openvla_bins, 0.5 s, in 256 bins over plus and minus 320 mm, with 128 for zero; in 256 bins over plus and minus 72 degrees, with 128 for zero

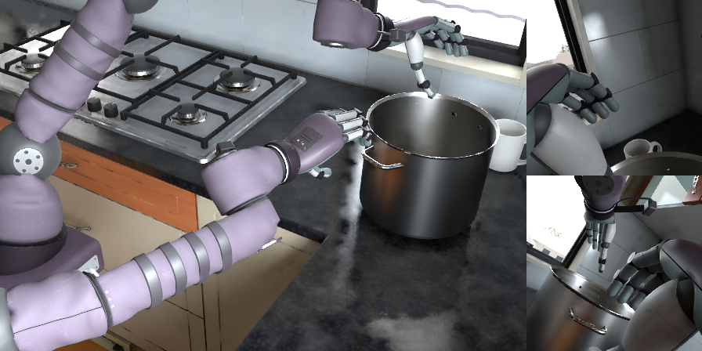R 125 -38 1031, 52 24 82, 55 -83 -11, 60, tips 15 5 140, 21 79 140, 4 79 140, -13 80 136, -28 82 121. L 339 -195 1144, 64 64 43, -60 77 -24, 90, tips 15 11 140, 21 -94 141, 4 -94 141, -13 -95 136, -28 -98 121. Camera 789, 1 -82 -58

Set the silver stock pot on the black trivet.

117 127 118 128 128 128 133 128 128 128 128 128 128 128 128 128 128 128 128 128 128 128 109 123 121 129 128 128 200 128 128 128 128 128 128 128 128 128 128 128 128 128 128 128
